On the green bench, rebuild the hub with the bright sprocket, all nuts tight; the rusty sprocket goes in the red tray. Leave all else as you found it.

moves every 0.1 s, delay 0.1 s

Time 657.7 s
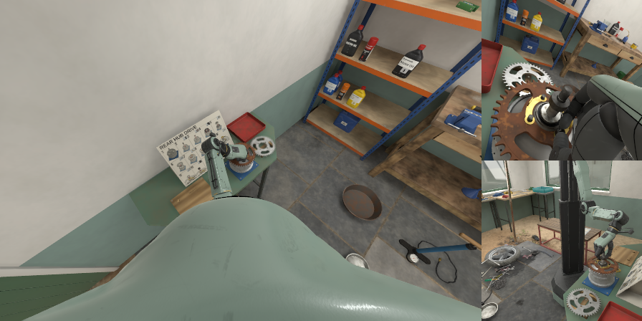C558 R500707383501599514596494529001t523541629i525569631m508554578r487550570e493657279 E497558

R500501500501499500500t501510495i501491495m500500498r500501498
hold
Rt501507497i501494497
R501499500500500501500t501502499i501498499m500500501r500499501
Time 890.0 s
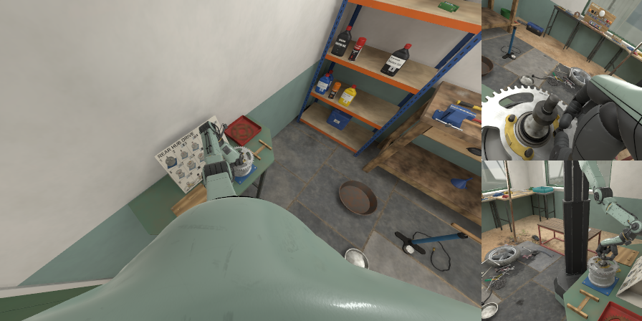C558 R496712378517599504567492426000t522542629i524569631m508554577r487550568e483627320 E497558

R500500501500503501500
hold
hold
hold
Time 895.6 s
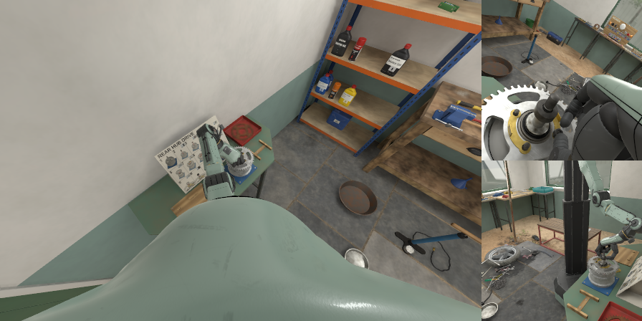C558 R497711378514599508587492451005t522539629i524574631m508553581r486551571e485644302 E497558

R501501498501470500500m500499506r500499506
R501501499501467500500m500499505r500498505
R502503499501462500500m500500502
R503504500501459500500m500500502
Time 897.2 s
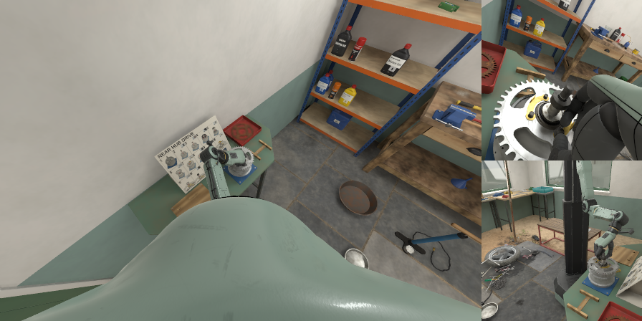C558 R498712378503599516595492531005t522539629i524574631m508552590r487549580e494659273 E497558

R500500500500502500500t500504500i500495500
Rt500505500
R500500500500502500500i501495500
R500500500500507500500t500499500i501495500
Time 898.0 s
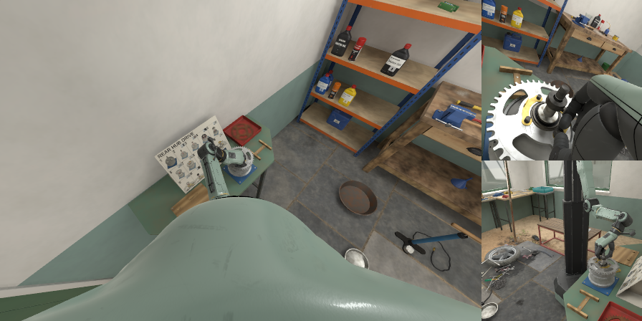C558 R497712378508599515600492501000t522541628i525568631m508553587r487549577e488654287 E497558

R497500502499534500500t501509496i501491495m500500496r500500497
R498500502499531500500m500500496r500500497
R499500501500527500500m500500496r500501497
R499500501500521500500
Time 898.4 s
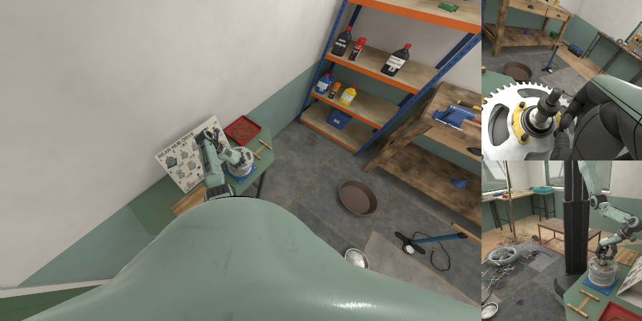C558 R497712378514599509588492453000t521542628i524569631m508553582r487549573e484642305 E497558

R499500502499517501500m500500496r500501497
R499500502499516501500
R499500502500516501500t502508496m500500497r500501497
R499500502500516500500m500501498
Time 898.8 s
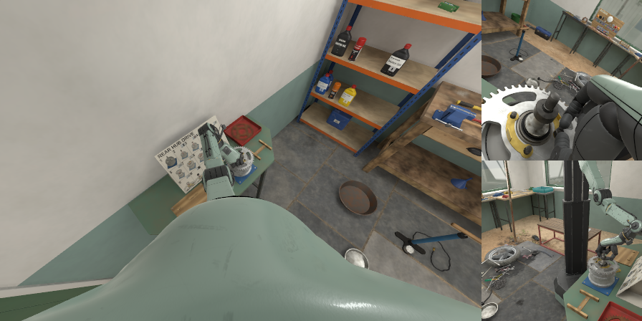C558 R496712379516599505572492431000t521542628i524569631m508553578r486550570e483631317 E497558

R500500501500510500500
Rm500501499r500501499
hold
hold
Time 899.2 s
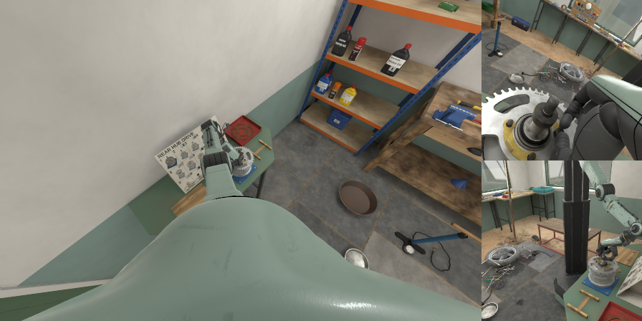C558 R496712378517599503563492423000t521542628i524569631m508554576r486551568e483626321 E497558

R501499501t501505498i501495497
R501498501t500501500i500499500
R501497500500493500500t500499500i500501500
R501497500500486500500
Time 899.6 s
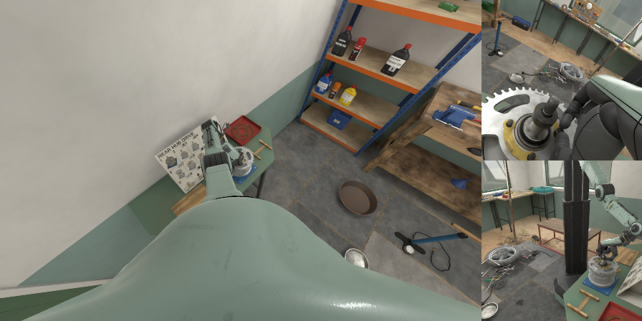C558 R497712378516599503564492424001t521542628i524570631m508554576r486552568e484629318 E497558

R500499498500483500500t500498500i500501500
R500499498500482500500t500497500i499504500m500499504r500498504
R500500499500481500500t501498500m500500507r500499506
R501501500500477500500m500500507r500499506
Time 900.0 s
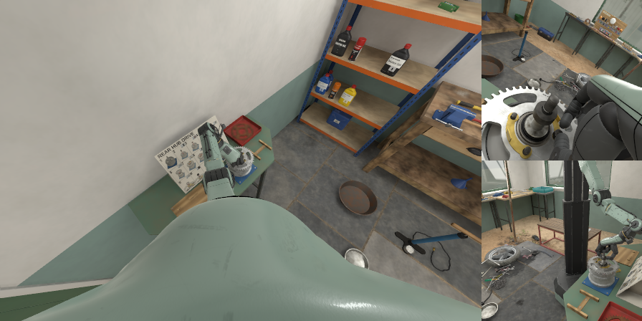C558 R497711378514599507582492443004t521539628i524572631m508553578r487550570e484641306 E497558

R501501499501472499500m500500507r500499507
R501501498501470499500m500499506
R502501498501468500500m500500503r500499504
R503502499501462500500m500500502
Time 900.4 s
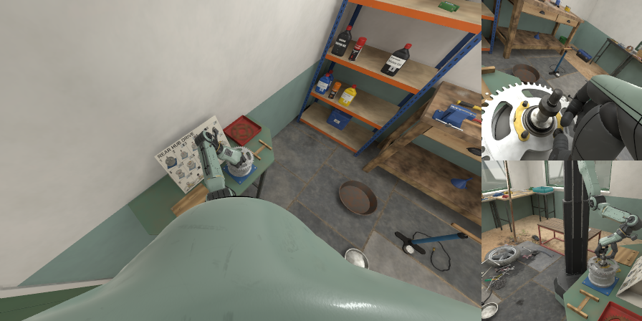C558 R497711378510599512598492483005t522539628i524574631m508553587r487549578e488652289 E497558

R502504500500458500500m500500502
R502503500501470500500r500500501
R501501500501488500500
hold
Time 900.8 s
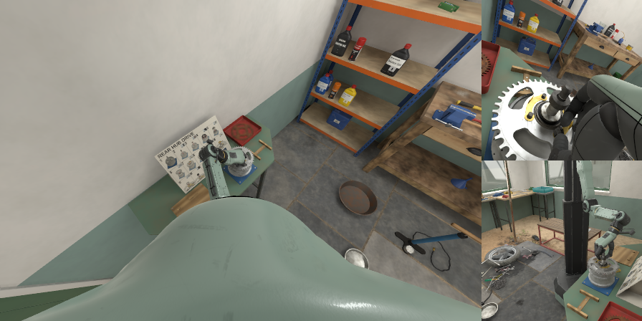C558 R497712379503599516595492531005t522539628i524574631m508553589r487549579e493659274 E497558

hold
hold
R501500499
Rt500502501i500497500
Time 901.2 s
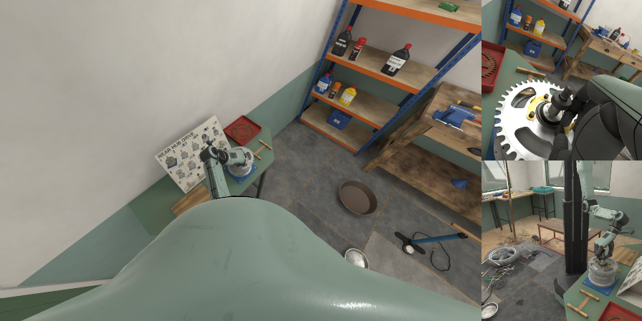C558 R498712378503599516595492531005t522539628i524574631m508553589r487549580e494659273 E497558

R501500500500501500500t500504501i501494500
R500501501t500504500
R499501501500502500500t500504500i501494500
R500500500500504500500t500499499i500499499
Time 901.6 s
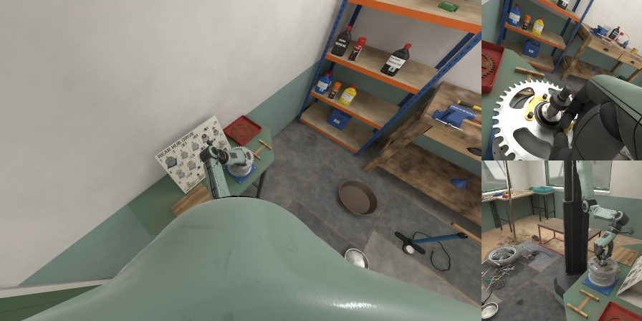C558 R498712378503599516595492530000t522541629i524569631m508553589r487549580e493659274 E497558

R500500500500508500500t501502498i501496498m500500499r500500499
R499501500500516500500t501503497i501496497m500500497r500500497
R498501501500527500500t501505498i501495497m500500496r500500496
R496500501500535500500t501506498i501494497m500500496
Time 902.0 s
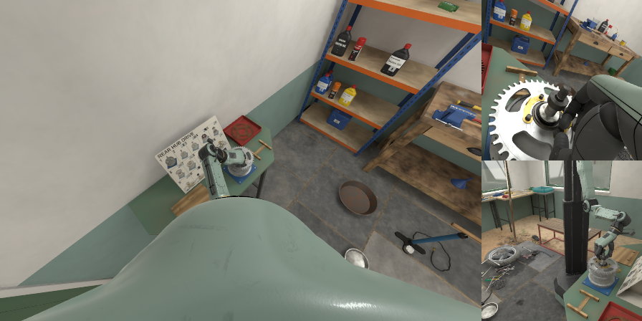C558 R497712378506599515599492511000t522541628i525568631m508553587r487549578e490655283 E497558

R496500501499535500500m500500496r500500497
R497500502499533500500t501506498i501492497m500500496r500500497
R498500502499531500500t501506497i501491496m500500496r500500497
R498500502500526500500t501507497m500500496r500501497
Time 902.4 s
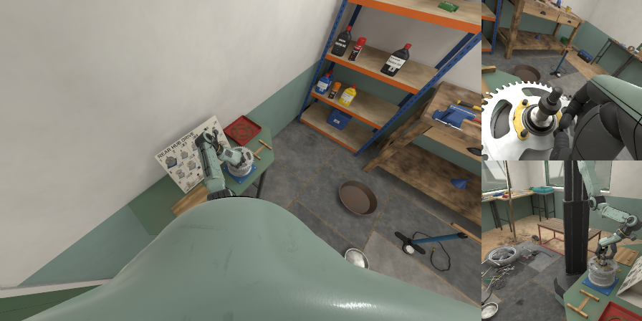C558 R497712378513599510591492460000t522542629i525569631m508553582r487549574e484644302 E497558

R499500502500520500500
R499501502499517501500t502508496i502490494m500501497r500501497
R499501502499517501500
R499501502500517501500m500501498r500501497
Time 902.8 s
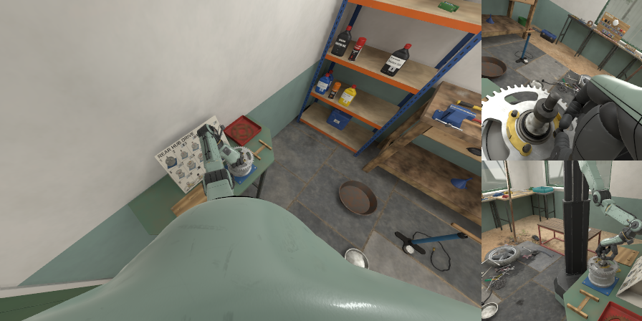C558 R497712379516599505575492435000t522542628i524569631m508553578r487550570e483633315 E497558

R499500502500514501500
R500500501500508500500
R500500501500503500500
hold
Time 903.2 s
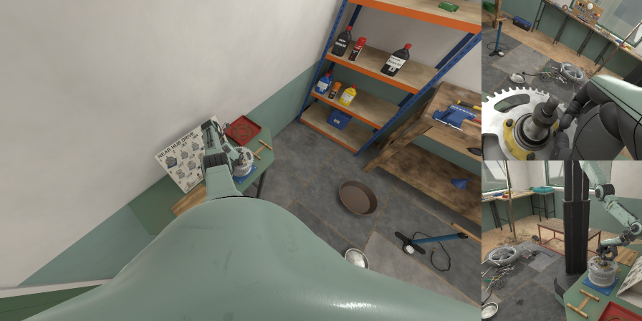C558 R496712378517599503563492423001t522542628i524569631m508554576r487551568e483626321 E497558

hold
R500499501t501506498i501493497r500501500
R500498501500499500500t500501499i500498499r500501500
R501497501500492500500t500499500i500501500r500499500
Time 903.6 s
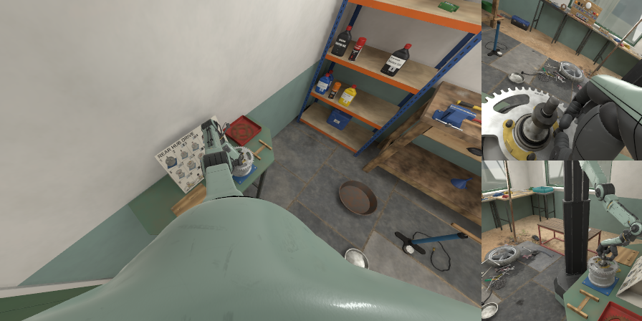C558 R496712378516599503563492423001t522542629i524569632m508554576r487551568e483626320 E497558

R501497500500486500500r500499500
R500499499500483500500t500498500i500501499
R501500499500483500500t500497500i499504499m500499503r500499503
R501500499500482500500m500499507r500499506
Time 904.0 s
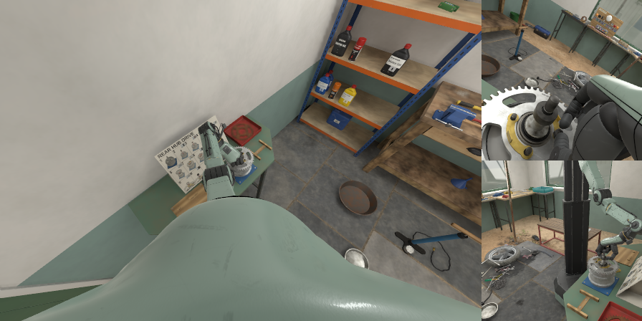C558 R497711379515599506580492440003t522540628i524571631m508554577r487550569e484638310 E497558

R501500499500478500500t501499500i500503500m500500507r500499506
R502501498501473499500i500501500m500500507r500499507
R502501498501470499500m499499506r500499506
R501501498500468500500m499499505
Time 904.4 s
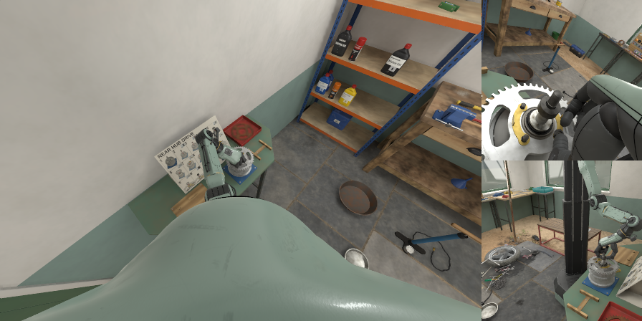C558 R497711378511599511597492475005t522539628i524574631m508553587r487548577e487649294 E497558

R502502500501463500500r500500502
R503504500501458500500
R502503499501468499500
R501501499501486500500
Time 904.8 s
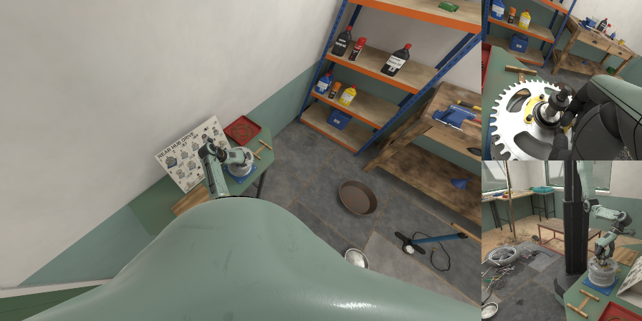C558 R498712378504599515595492529005t523539628i524574631m508552589r487548579e493659275 E497558

hold
hold
R499501501
hold
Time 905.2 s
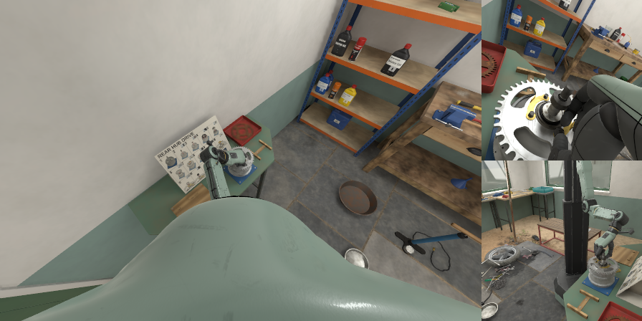C558 R498712378503599516595492531005t523539628i524574630m508552589r487548579e494659273 E497558

hold
R500500500
R500501501
hold
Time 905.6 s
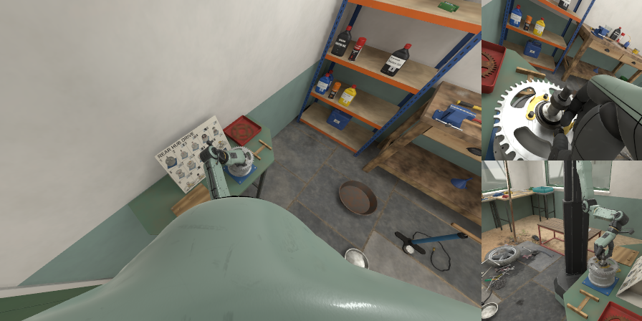C558 R497712379503599516595492531005t523539628i524574630m508552589r487548579e494659274 E497558

hold
hold
R500500500500501500500t499503500i500496500
Rt499504500i500495500
R500500500500501500500t500504500
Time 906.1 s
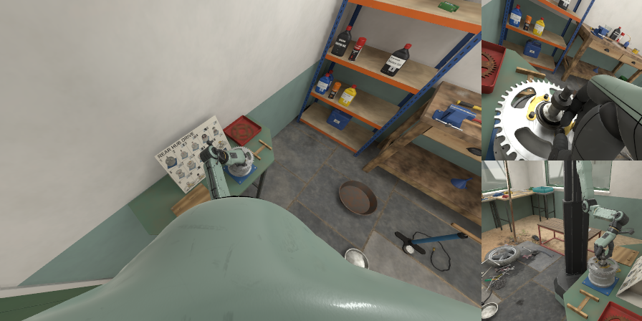C558 R497712379503599516595492530003t522540628i524572631m508552589r487548579e493659274 E497558

R500500500500503500500t500500501i500495500
R499500500500508500500t500499500i500499500
R499501500500514500500t501502498i501497498m500500499r500500499
R498501500500524500500t501506497i501494496m501500496r500500496
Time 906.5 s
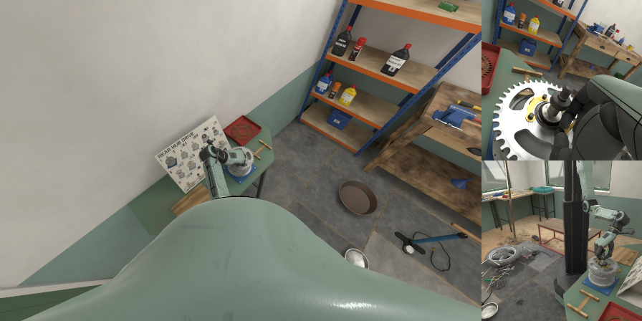C558 R497712379504599516597492522000t522541629i524569631m508552589r487548579e492657278 E497558

R497500500500534500500t501508496i501492495
R497500501499536500500m500500496r500500496
R497500502499533500500i502491496m500500496r500500497
R498499502499531500500m500500496r500500497
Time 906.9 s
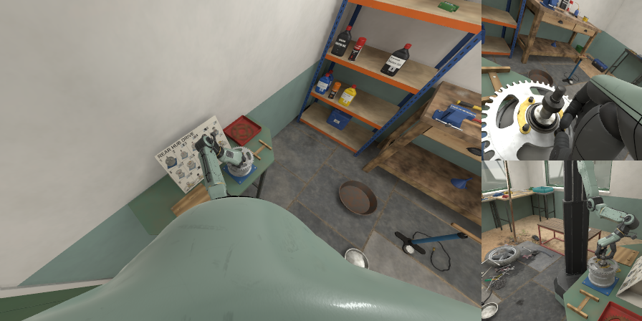C558 R497713378511599512596492474000t522542628i524570631m508552584r487548575e486648296 E497558

R498500501499527500500t502508497m500500496r500501497
R498500501500521500500i501491495m500500496r500501497
R498500502500516501500
R499500501500515501500m500501497r500501497
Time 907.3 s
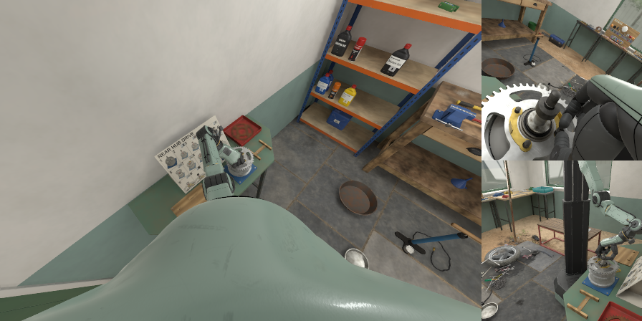C558 R497712378516598507580491441000t522542628i524570631m508552579r487549571e483637310 E497558

R499500501500515501500
R499500502499515501500
R499500501499512501500i502490495m500501499r500502499
hold
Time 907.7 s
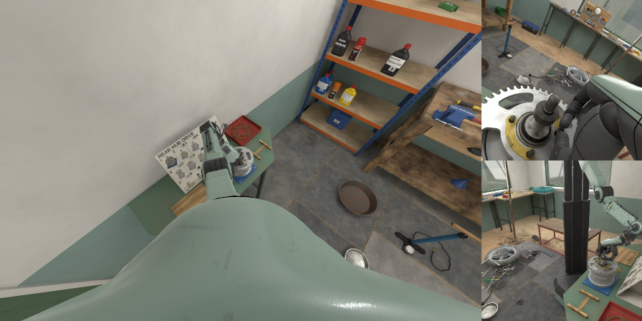C558 R496712379516599503565492424000t522543628i524570631m508553577r487550568e483625321 E497558

R499500501500501500500
hold
R500500501
Rt501504498i501495497
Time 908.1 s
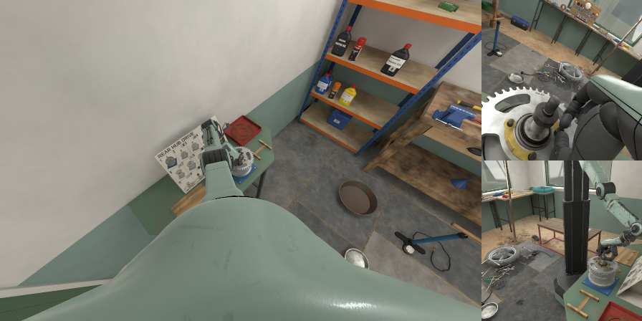C558 R496712379516599502563491423000t522543628i524570631m508554576r487552568e483624323 E497558

R500498500t500500499i500499500
R500498501501496500500t500499500i500501500
R500498500500489500500
R501498499500484500500t500498500i500501499
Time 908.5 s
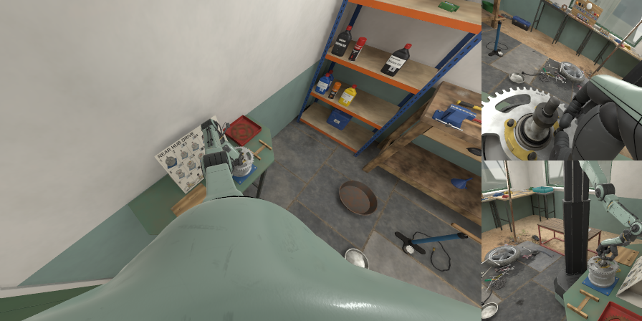C558 R496712379516599504566492426001t522542628i524571632m508554576r487552568e483630317 E497558

R501499499500483500500t500498500i500502499
R501500499500483500500t500498501i499503500m500499505r500498505
R501500499500481499500m500498509r500499506
R501500499501476499500i500501500m500498509r500499506
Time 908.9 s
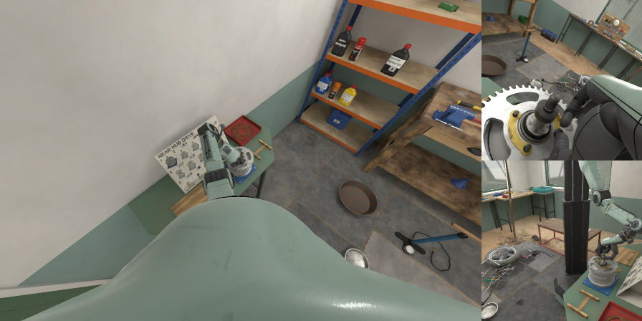C558 R497711379514599507583492446004t522540629i524573631m508553579r487551570e484641306 E497558

R501501499501471500500m500500507r500499506
R502501498500469500500m500500503r500498505
R502501499500466500500m500501503r500498504
R502503500501461500500
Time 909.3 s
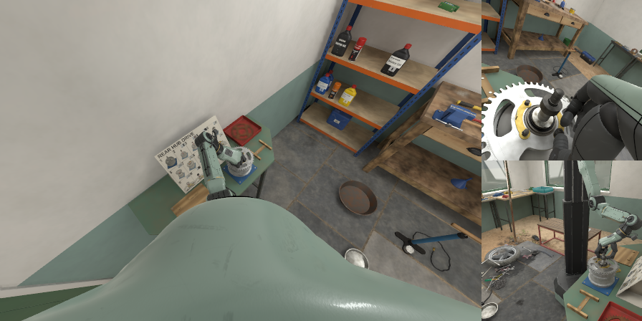C558 R497711379509599512599492487004t522540629i524574631m508552587r487549578e489653287 E497558

R503504500501461500500
R502502499501476499500m500500501r500500501
R500501499502492500500
hold
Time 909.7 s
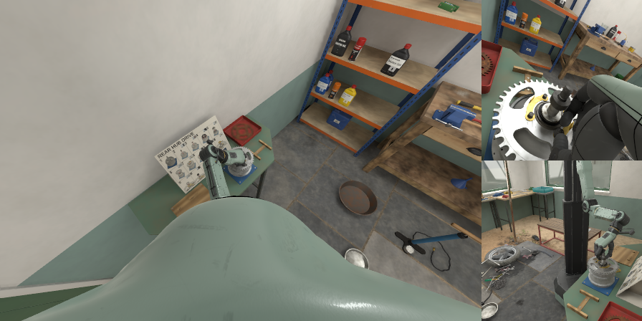C558 R497712379504599516595492531005t522540629i524574631m508553589r487548580e493659274 E497558

R499502501500500500500
hold
Rt500502500i500498500
Rt500505500i500495500
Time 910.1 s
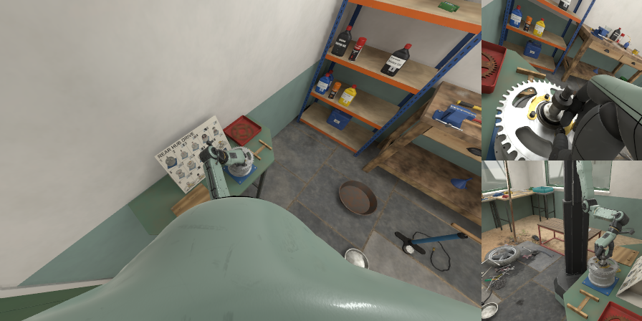C558 R497712379503599516595492531004t522540629i524574631m508553589r487548580e494659274 E497558

R501500500
Rt500504500i500495500
Rt501502498i501497498
Rt502508495i502492495m500500497r500501497
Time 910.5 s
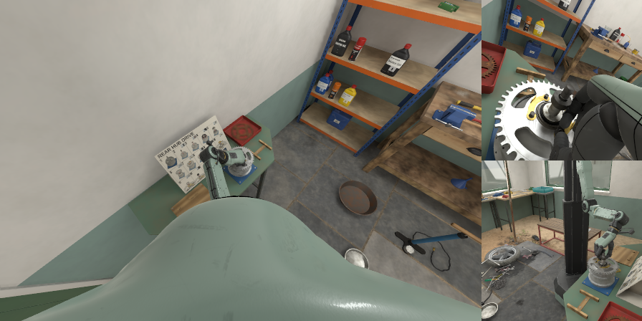C558 R497712379503599516595492531000t522542630i524570631m508553589r487548580e494659274 E497558

Rt502514492i503487492m500499496r500500496
Rt502516491i503485491
Rt502517491m500500496r500500497
R500500501500501500500i501484491m500500496r500500497
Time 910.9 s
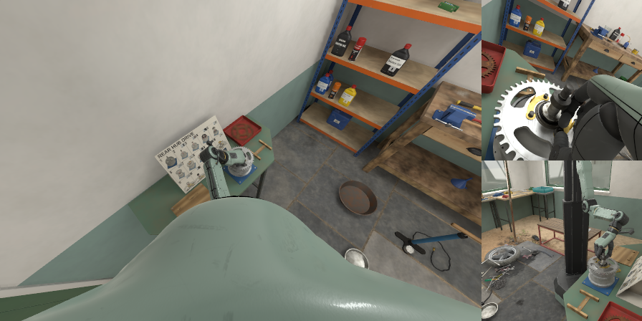C558 R498712378503599516595492531000t523543629i528569631m508552585r487548576e494659274 E497558

R499501502m500500496r500500497
R498501502500501500500m500500496r500501497
R498500502500502500500m500500496r500501497
R498500502500507500500
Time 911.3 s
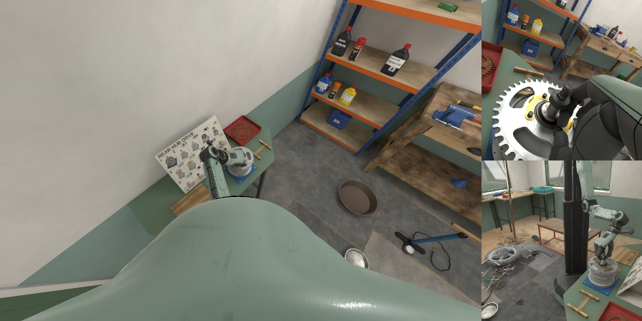C558 R497712378503599516596492528000t523543629i528569631m508552579r487549571e493659275 E497558

R498501502500514500500m500501497r500501497
R497501502500524500500
R497501502500534500500
R497501502499536500500t503516491m500501499r500501498
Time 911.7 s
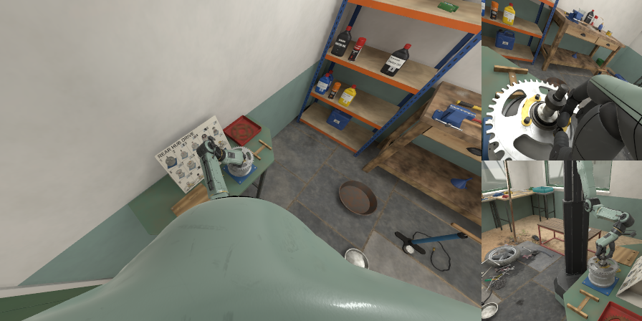C558 R497712379508599515600492494000t522543629i528569631m508553576r487550569e488654287 E497558

R497501502499533500500
R498501502499531500500
R498500502499527500500
R499501502499521500500
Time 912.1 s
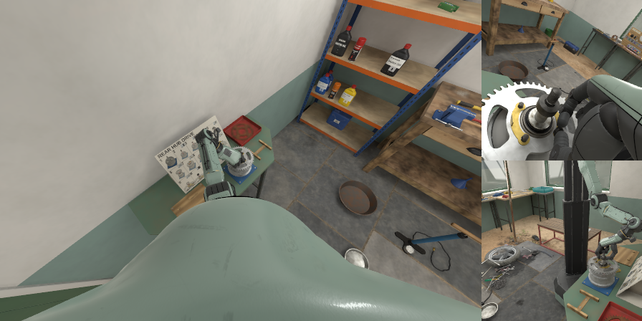C558 R496712378514599509586492450000t523543629i528569631m508554576r487551567e484642305 E497558

R499501502500517500500
R500500502500515501500
R500500502500515501500
R500501502500515500500
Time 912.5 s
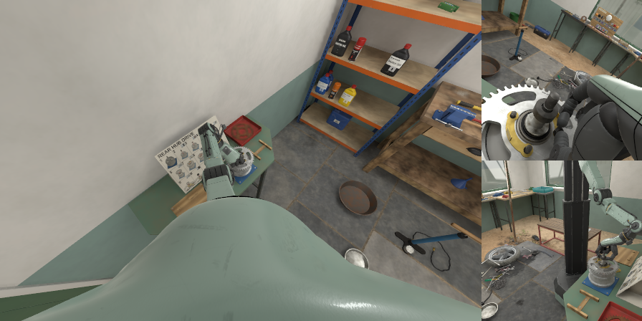C558 R496712379516599505572492431000t522543629i528569631m508554576r487551567e483632315 E497558

R500500502499513500500
hold
R500500501500502501500t504516491i499484490
hold
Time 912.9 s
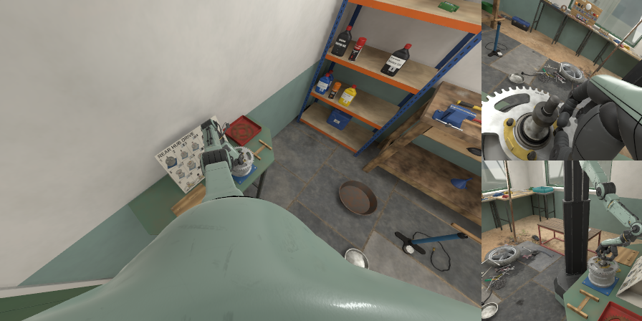C558 R496712378516599502563491423000t522543629i528569631m508554576r487551567e483625322 E497558

hold
R501499501t502509495i499490494
R501498501500499500500t500501500i500499500
R501498500500493500500t501500500i501500500
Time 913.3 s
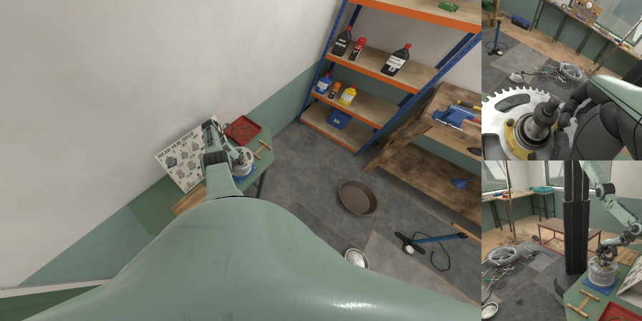C558 R496712379516599503564492423000t522543629i527570632m508554576r487551567e484626321 E497558

R500498500500487500500t501499500i502501500
R500499498500484500500t500498500
R500499498500483499500t500498500i500502500
R500500499500483499500t500497500i498504500m500499505r500498505
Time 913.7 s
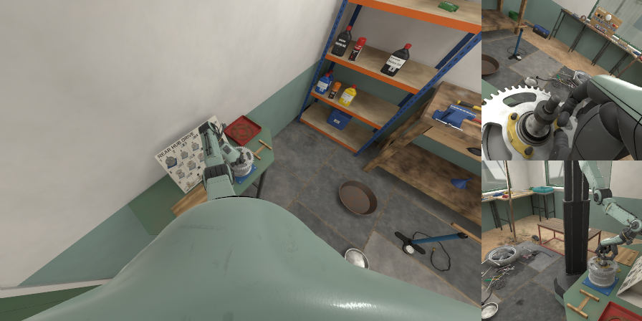C558 R496711379515599506579492440002t522541629i529571632m508554576r487551567e484637310 E497558

R501500500501479500500i497503499m500499507r500497507
R502500499501474500500m500500507r500497508
R502501498500471500500i498500499m500500507r500499507
R502501498500469499500i498500500m500500506r500500505
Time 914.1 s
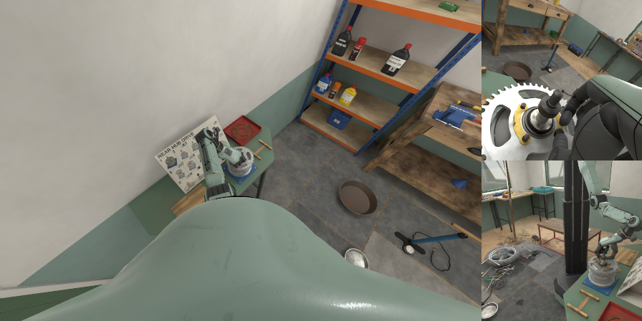C558 R497711379511599511596492473005t523539629i525574631m508553584r487548576e486649295 E497558

R503502499501464499500m500499505r500501503
R503504500501459500500
R502503500501465500500r500500501
R501501499501482500500
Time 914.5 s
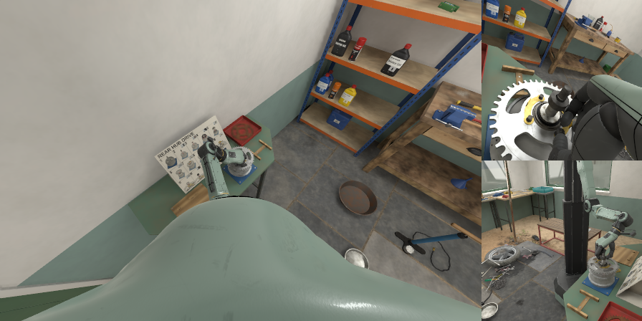C558 R498712379504599515596492527005t523539629i524574631m508552589r487549579e493658275 E497558

hold
hold
hold
hold
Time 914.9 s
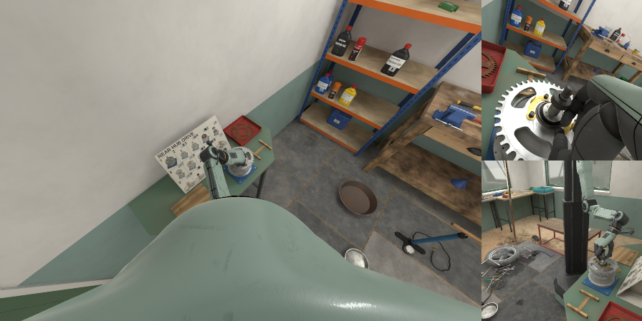C558 R498712378503599516595492531005t523539629i524574631m508552589r487548580e494659273 E497558

Rt500503500i500497500
Rt500505500i501495500
Ri501495500
Rt500504500i501495500
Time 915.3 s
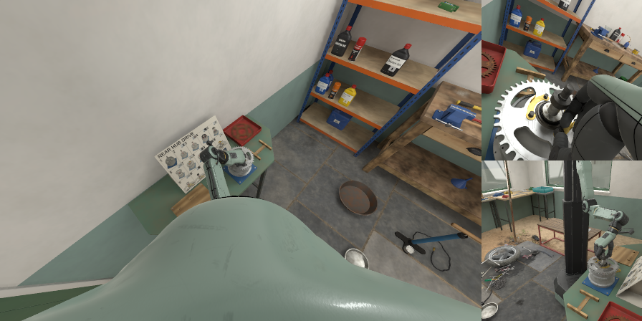C558 R497712379503599516595492531000t522542629i525570631m508552589r487548580e494659274 E497558

Rt500501499i500498499
Rt501507495i501492495m500500498r500500498
Rt501513492i502487492m500500496r500500496
Rt502516491i503485491
Rt502517491i503484491m500500496r500500496
